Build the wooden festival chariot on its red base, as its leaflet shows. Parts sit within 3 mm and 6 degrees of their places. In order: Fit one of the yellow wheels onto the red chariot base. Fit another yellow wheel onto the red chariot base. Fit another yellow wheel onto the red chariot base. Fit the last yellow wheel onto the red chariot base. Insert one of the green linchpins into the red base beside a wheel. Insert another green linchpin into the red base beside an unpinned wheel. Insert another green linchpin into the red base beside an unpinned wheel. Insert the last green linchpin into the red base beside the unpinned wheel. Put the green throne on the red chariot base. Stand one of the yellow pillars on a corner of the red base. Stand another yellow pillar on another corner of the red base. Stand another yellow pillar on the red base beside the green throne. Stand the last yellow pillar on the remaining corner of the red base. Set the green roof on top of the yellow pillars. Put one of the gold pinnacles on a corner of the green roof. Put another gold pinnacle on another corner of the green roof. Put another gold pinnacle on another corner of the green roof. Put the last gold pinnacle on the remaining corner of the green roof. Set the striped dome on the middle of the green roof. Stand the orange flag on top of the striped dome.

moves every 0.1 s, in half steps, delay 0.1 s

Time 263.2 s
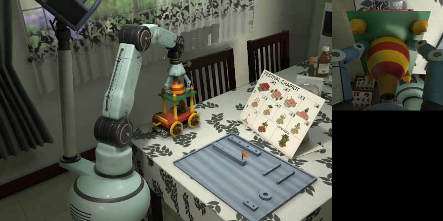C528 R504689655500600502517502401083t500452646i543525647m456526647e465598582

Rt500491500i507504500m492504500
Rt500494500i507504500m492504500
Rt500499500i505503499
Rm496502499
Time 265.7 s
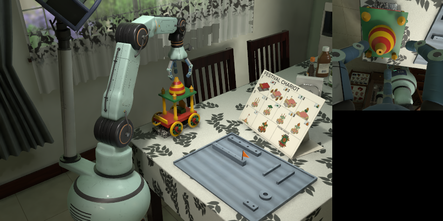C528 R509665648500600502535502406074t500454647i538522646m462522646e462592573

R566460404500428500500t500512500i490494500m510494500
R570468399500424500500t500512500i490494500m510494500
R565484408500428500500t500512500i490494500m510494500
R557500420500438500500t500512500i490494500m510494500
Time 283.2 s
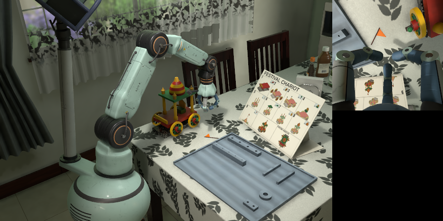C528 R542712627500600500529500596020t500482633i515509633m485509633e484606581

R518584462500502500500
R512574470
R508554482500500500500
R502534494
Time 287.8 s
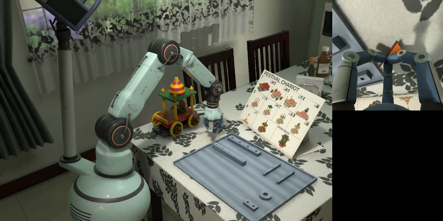C528 R546733618500600500529500596001t500489634i506504632m494505633e492613583

R500468500
R500456500
R500462500
R500476500
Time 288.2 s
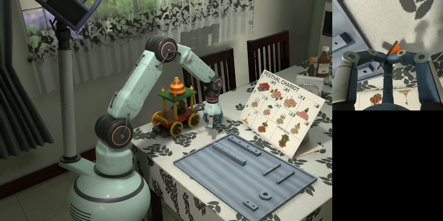C528 R546725618500600500529500596001t500489634i506504632m494505633e489609581

R502488501
hold
R500500500
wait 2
B498497499
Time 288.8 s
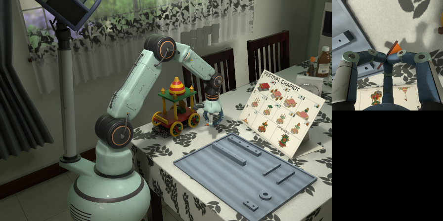C528 R546724618500600500529500596001t500489634i506504632m494505633e489609580

B494493498
B489488497
B484483495
B480479494
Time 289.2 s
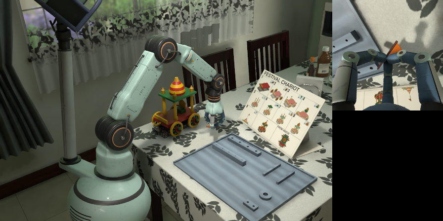C528 R548724611500600500530500595001t500489634i506504632m494505633e491609573

B477475493
B474472491
B471468490
B469466490
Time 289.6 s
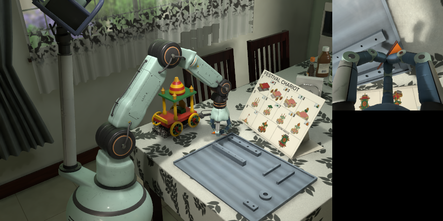C528 R553724592500600500533500594001t500489634i506504632m494505633e495609556

B468465490
B467464489
B466464489
B467464489
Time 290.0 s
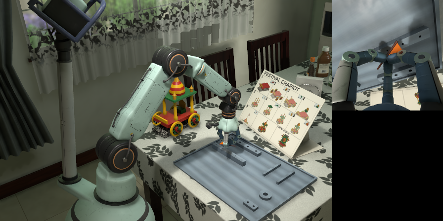C528 R559724568500600500536500593001t500489634i506504632m494505633e500609533

B468465490
B470467491
B472470491
B474472491
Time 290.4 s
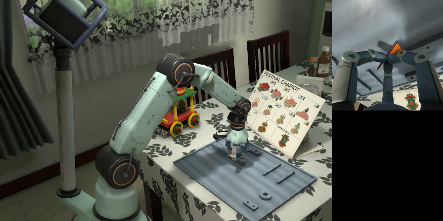C528 R564724545500600500539500592001t500489634i506504632m494505633e503609512

Rt500505496m503497497 B478476493
B481479494
B486484495
B490489497
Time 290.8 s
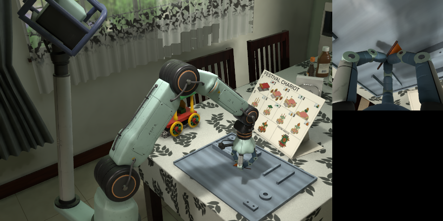C528 R567724530500600500540500591001t500489633i506505632m494505633e505609499

B494494498
hold
hold
hold
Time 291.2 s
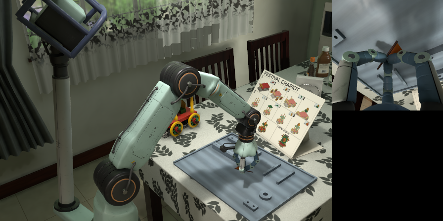C528 R567724528500600500541500591001t500489633i506505632m494505633e506609497

hold
hold
R496496507498492499500
R491488518494482498500
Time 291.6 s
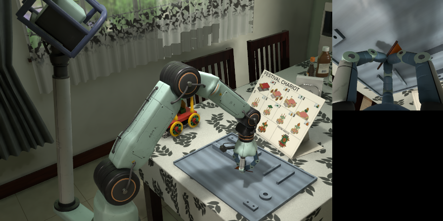C528 R567724528500600500539500592001t500489633i506505632m494505633e505609497

R481478536488468497500
R475470551483454495500
R467460565477440493500
R462454575475430493500
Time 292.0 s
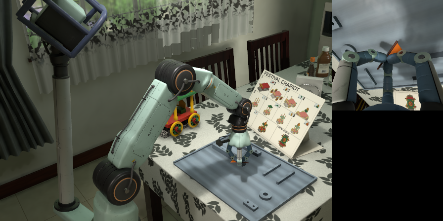C528 R561717538506599488506512599001t500489633i506505632m494505633e500608502

R462454576473428492500
R461454578473426492500
R459454580473426492500
R459454578471428492500
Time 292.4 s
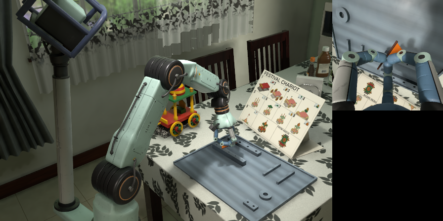C528 R553706555523594476455532583001t500489633i506505632m494505633e491607510

R459454578470428489500
R457456579470430489500
R461460572472436490500
R466464561474444490500
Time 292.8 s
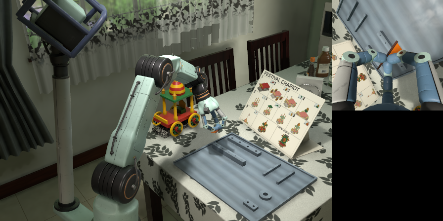C528 R545697572543586473425551541001t500489633i506505632m494505633e483608517

R470470554478452490500
R474474549480458490500
R470472554474454489500
R464464567469444483500
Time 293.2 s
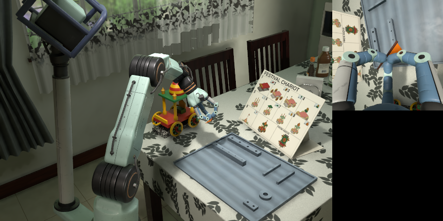C528 R539690583559577476421561503001t500489633i506505632m494505633e477610522

R458460575466438480500
R458460575467440478500
R465466565471448479500
R471472552476458483500
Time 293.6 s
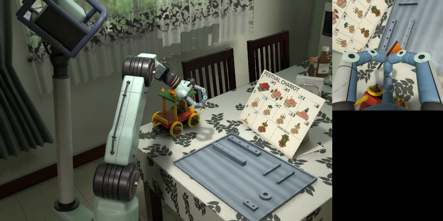C528 R530681599578562489441567455001t500489633i506505632m494505633e470611526

R474474549478462481500
R471472552475460478500
R463466564471454471500
R460462576467448464500
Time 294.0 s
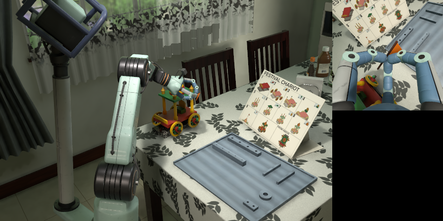C528 R524674612588547504471562427001t500489633i506505632m494505633e465613529

R456460583466446459500
R453458586466446453500i497497497m502497498
R452458588467448449500
R455460587469450448500
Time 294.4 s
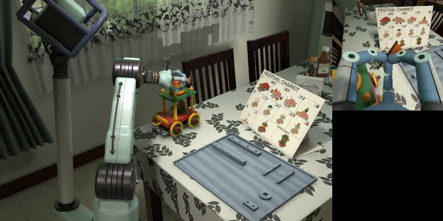C528 R514663631593520531521541411001t500489633i506505632m494505633e459616533

R458462582470452450500
R462464576472454453500
R470478562476462460500
R479494544483472472500
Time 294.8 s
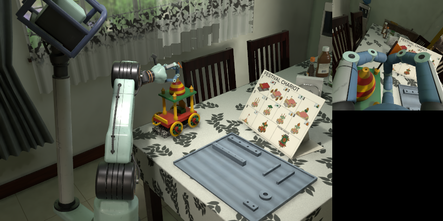C528 R505656648582499557557509418001t500489633i506505632m494505633e458618535

R489510526492482483500
R497520510498492493500
R501516502
R502506501500498500500
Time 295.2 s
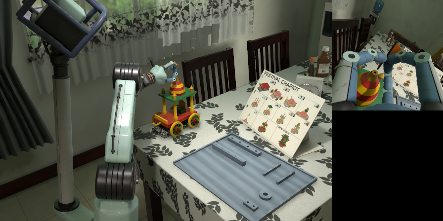C528 R504658652577496564564500423001t500489633i506505632m494505633e459620536

hold
hold
R502506501
R504512501
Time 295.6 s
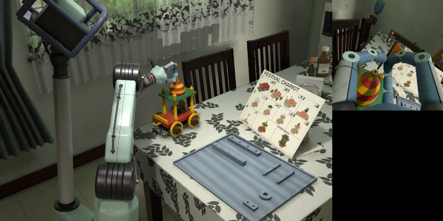C528 R504659652576495564564501424001t500489633i506505632m494505633e459620536

R506514502498498501500
R506512502
hold
hold
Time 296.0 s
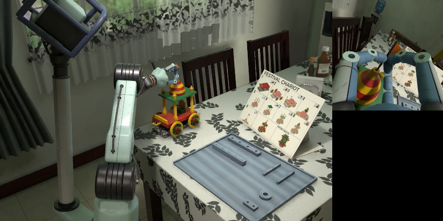C528 R505661653576497565565500424001t500489633i506505632m494505633e460621536

R500500500
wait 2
R499502502
R501504502
R502504501
R500506500
